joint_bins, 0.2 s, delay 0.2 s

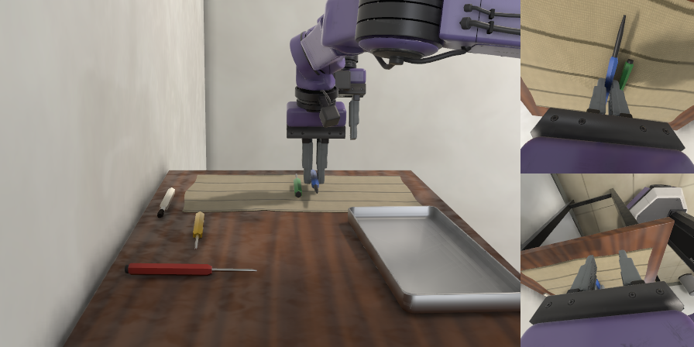R joints 107 64 73 111 -44 -92 -29, 464 -222 74, -4 25 -97, -98 -18 0, 42. L joints 98 16 77 90 -57 -83 16, 489 -40 31, 3 -17 -98, 98 18 0, 12. Torso joints 646. Base. Camera 352 1038 280, 20 -95 -22, -98 -21 0

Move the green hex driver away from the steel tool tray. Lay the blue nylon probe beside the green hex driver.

129 128 128 128 129 127 129 114 128 128 129 128 128 127 128 72 126 128 128 128
